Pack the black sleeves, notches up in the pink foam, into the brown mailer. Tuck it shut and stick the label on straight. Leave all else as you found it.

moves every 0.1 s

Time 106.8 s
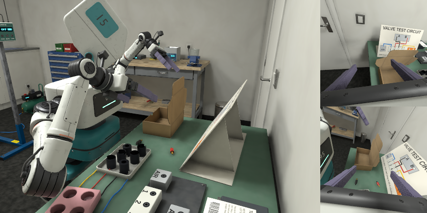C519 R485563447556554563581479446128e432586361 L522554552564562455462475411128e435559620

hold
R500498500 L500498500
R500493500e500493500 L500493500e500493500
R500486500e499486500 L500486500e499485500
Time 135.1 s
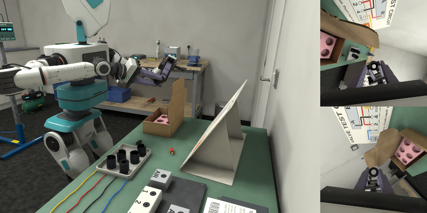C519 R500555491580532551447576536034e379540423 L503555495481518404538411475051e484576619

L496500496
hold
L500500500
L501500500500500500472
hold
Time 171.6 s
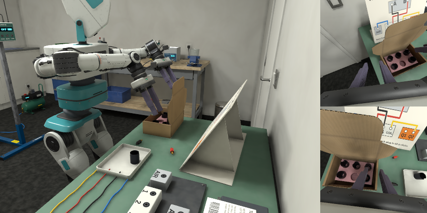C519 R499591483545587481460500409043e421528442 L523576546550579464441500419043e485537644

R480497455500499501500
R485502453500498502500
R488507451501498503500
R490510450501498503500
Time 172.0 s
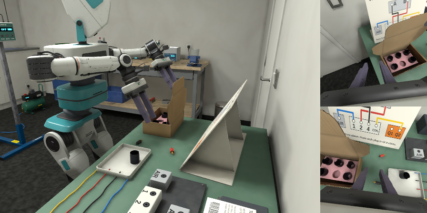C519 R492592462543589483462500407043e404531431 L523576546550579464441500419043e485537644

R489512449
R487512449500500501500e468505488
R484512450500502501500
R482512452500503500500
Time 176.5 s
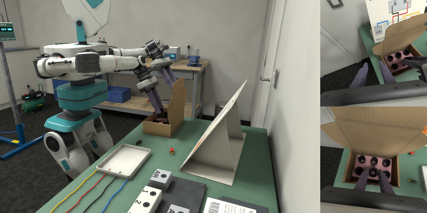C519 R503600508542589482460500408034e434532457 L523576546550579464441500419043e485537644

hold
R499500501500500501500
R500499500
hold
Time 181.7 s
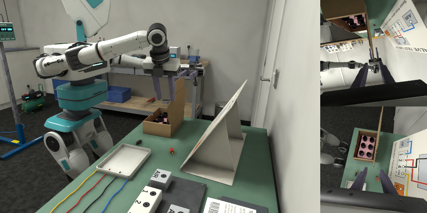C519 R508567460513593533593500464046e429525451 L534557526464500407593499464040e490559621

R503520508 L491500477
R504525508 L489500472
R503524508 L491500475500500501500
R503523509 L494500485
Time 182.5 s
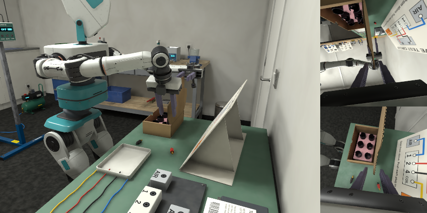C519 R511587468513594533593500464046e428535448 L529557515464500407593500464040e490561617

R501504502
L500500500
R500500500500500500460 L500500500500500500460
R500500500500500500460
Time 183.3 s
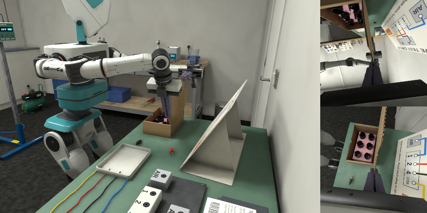C519 R511588468513593533593500464003e428536448 L529557514464500407593500464002e490561617

hold
hold
hold
hold
L499500500500500499500
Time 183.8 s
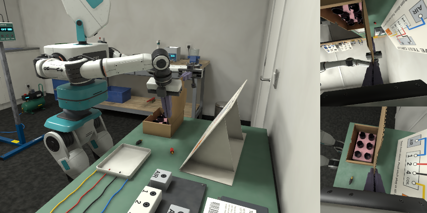C519 R511588468513593533593500464002e428536448 L529557514464500407593500464002e490561617

L497500501498500493500
L494501502495500486500
L493501503494500483500
L493502503494500483500
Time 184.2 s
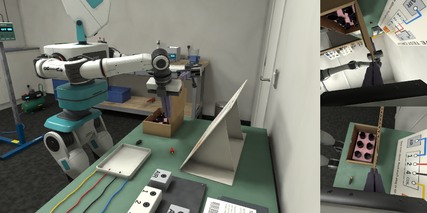C519 R511588468513593533593499464002e428536448 L527557515464500407592482465002e489562620

L493502502494500483500
L493503502493500482500
L493504502493500482500
L494504502494500483500
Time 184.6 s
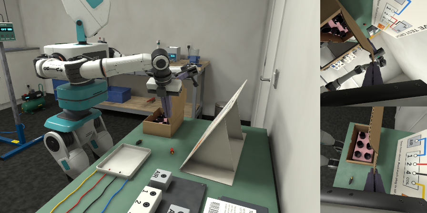C519 R511588468513593533593499464002e428536448 L524558516464500407583455468002e488565623

L494504502494500483500
L494505502493500482500
L495506502493500482500
L495506502494500483500
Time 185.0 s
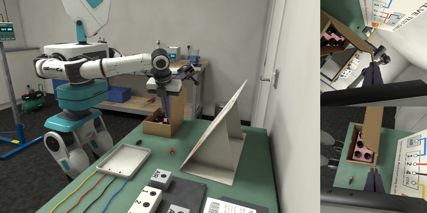C519 R511588468513593533593499464002e428536448 L522560517464500407569432474002e486569626

L496506501494500483500
L496507501494500483500
L496507501493500483500
L497507501493500483500
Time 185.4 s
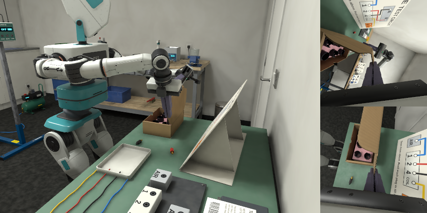C519 R511588468513593533593500464002e428536448 L520563518464500407549415481002e485572627

L497507501494500483500
L498508501494500483500
L498508501493500483500
L499508500493500483500
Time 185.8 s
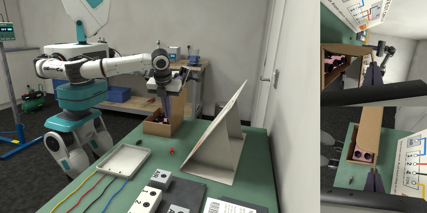C519 R511588468513593533593500463002e428536448 L518566519464500407525404491002e483575627

L499508500494500483500
L499508500494500483500
L500508500493500483500
L500508500493500483500
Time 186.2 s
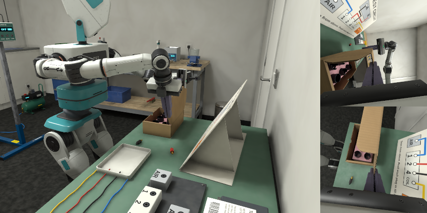C519 R511588468513593533593500464002e428536448 L518569519464500407499400501002e482577626

L501508499494500483500
L502508499494500483500
L502508499493500483500
L502507499493500483500
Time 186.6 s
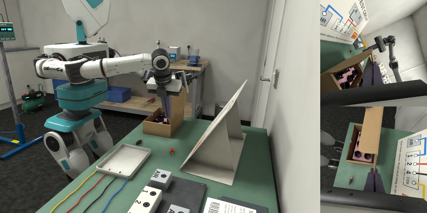C519 R511588468513593533593500463002e428536448 L519573519464500407473404511002e481579624

L503507499494500484500
L503507499494500484500
L504507498493500483500
L504507498493500483500
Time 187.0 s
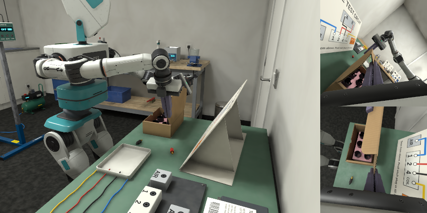C519 R511588468513593533593500464002e428536448 L520576518464500407450416520002e481581621

L504506498493500483500
L505506498493500483500
L505505498493500483500
L505505498494500483500
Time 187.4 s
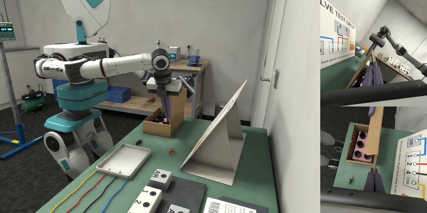C519 R511588468513593533593500464002e428536448 L522578517463500407430434528002e481581618

L506504498494500484500
L505504498494500485500
L503502498496500490500
L501501499
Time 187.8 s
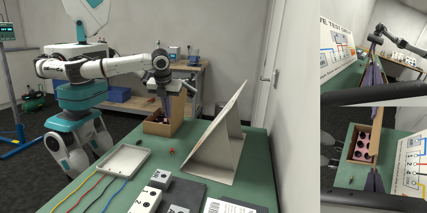C519 R511588468513593533593500464002e428536448 L524580517463500407418452532002e482580614

hold
hold
L500500500500500500512
hold
hold
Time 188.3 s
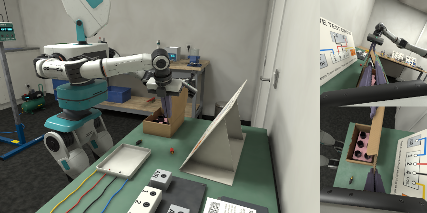C519 R511588468513593533593500463002e428536448 L524579517463500407418453532014e482580614

R500500500
L504501509
L511501525
L515499534501499498532
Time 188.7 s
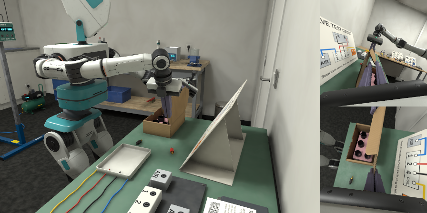C519 R511588468513593533593500463002e428536448 L527580523464500407418453532024e483579616

L514497532503500496500
L509494521507502494500
L505491511511504491500
L503489505513504489500
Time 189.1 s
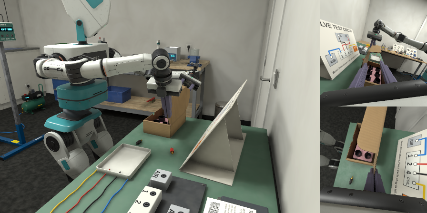C519 R511588468513593533593500464002e428536448 L530577531461516409414458530046e486572620

L503489503513504489500
L504489503513504489500
L504489504513504489500
L503489504513504489500
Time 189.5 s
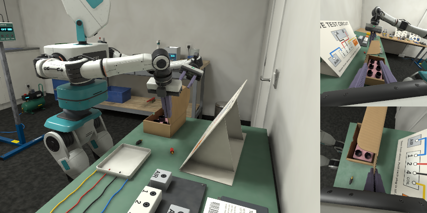C519 R511588468513593533593500464002e428536448 L531572533460540417410468528046e490560618

L503489504514504489500
L504489504514504488500
L504488504513504488500
L504488505512505488500
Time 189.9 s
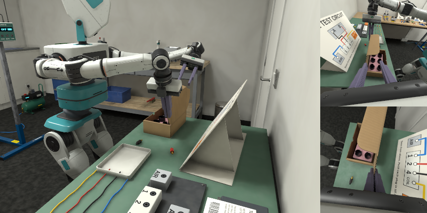C519 R511588468513593533593500464002e428536448 L533567535465562430407478528046e492547614

L504489506512505488500
L504490505513504488500
L505493506513504488500
L505498506513505489500
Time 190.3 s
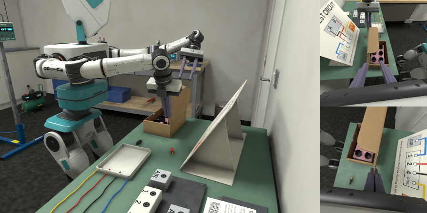C519 R511588468513593533593500464002e428536448 L535563538473580446406490532046e492537609

L507503506513504489500
L508507505513503489500
L510511506513503488500
L508509505510503491500
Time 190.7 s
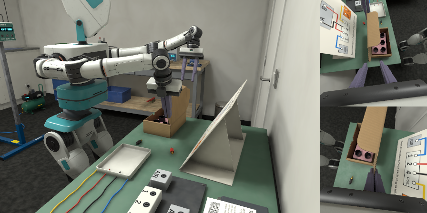C519 R511588468513593533593500464002e428536448 L539566540486592464407499536046e491531605

L504504502505501496500
hold
L500500500
hold
L502506497500502500500
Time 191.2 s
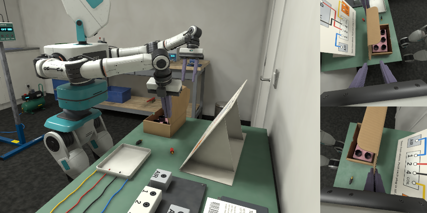C519 R511588468513593533593500464002e428536448 L539567540487593467407500536046e491531604

L506517490500504500500
L507525486500505500500
L506526487500505500500
L503524489
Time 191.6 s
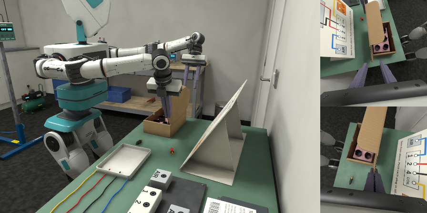C519 R511588468513593533593500464002e428536448 L542576536484593468409500543046e490532595

L499523490
L497522492
L497521493
L497516494
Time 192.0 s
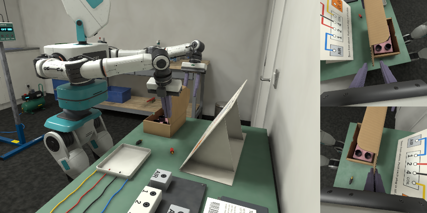C519 R511588468513593533593500464002e428536448 L541586532484593468410500543046e490538595

L499508497
hold
hold
L500500500500501500460
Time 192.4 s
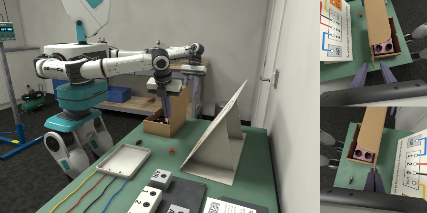C519 R511588468513593533593500464002e428536448 L541588531485593468410500543046e490539595

L500500500500501500460
L500499500500500500460
L500499500500500500460
L500500500500500500479
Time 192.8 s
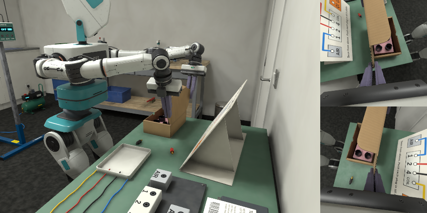C519 R511588468513593533593500464002e428536448 L541588531484593468410500544003e490539595

hold
R499500500500504499500 L499500501500495500500
R496500502500511499500e483497484 L495501502499488499500
R494500503500515498500e480497480 L492501504499483498500
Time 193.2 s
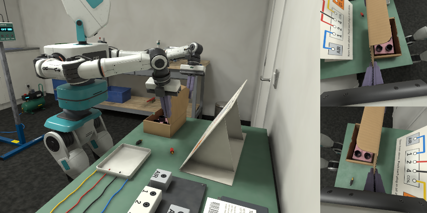C519 R510588468516593532590499456002e425535445 L540588531488593466407501536002e492541601

R494500503500517498500 L490501504499482499500
R494500503500517499500 L490501503499482500500
R494500504501517499500 L490501502499482500500
R494500504501517498500 L490501502499482500500
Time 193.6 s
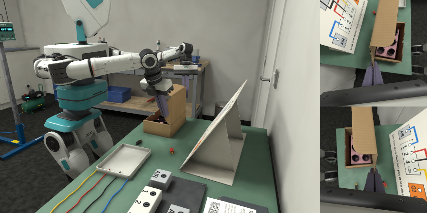C519 R508588470527593526576496435002e417535438 L536588533501593463400504508002e492547616

R494500505501517498500 L490501502499482500500
R495500505501517499500 L490501501499482500500
R496500505501517498500 L490501500499482500500
R496500505501517498500 L490501500499482500500
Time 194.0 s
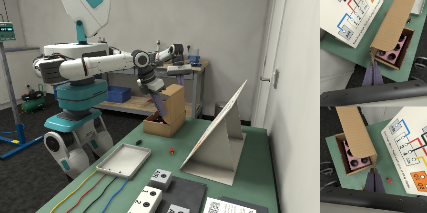C519 R506588472535592518556494418002e411534435 L531588533513592462402506480002e491549623

R496500505501517498500 L490501499499482500500
R497500506501517498500 L491501499499482500500
R497500506501517498500 L491501499498482500500
R497500506501517498500 L491501498498482500500
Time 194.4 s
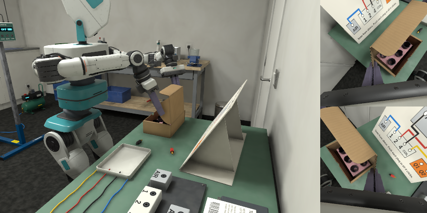C519 R504589475542591509533494406002e410533434 L527589533524590465412506454002e491549626

R497501506502517498500 L491501497498482500500
R498501506501516498500 L492501497498483499500
R498501506501516497500 L493501497498484499500
R498501506501515497500 L494502497497485499500
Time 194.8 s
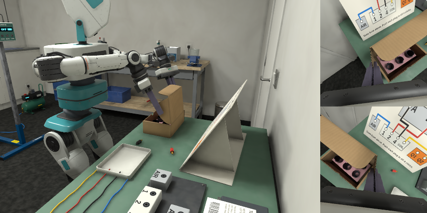C519 R503589477546589499508494400002e411532434 L524589531535589469427505432002e491550624

R498501507501514497500e505495504 L494502497497486498500
R499501507501515496500e507496505 L495502496497486498500
R499501507501515496500e508496506 L495502496497485498500
R499501506502514497500e508497506 L496501496497485499500
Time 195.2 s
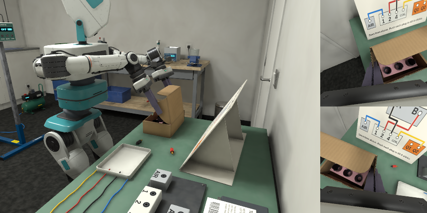C519 R503590480550586489485496401002e414530437 L522590530544586474444504417002e491551620

R500501506502514497500e510500507 L496501496497486499500
R500502506502514496500 L496502496497486498500
R500502507502514496500 L496502496496485498500
R499503505501511494500 L497503497496489496500
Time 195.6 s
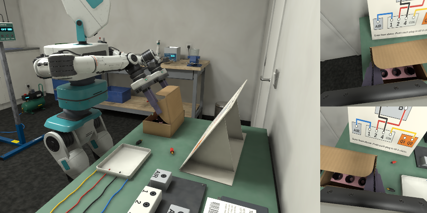C519 R503590483551583480463500407002e418530440 L520591528552583480464500407002e492552614

R497505503498505491500 L496505500496495492500
R496506502496501489500 L496506502496499489500
R495507502496500489500 L496507502496500489500
R495507502496500489500 L496507501496500489500
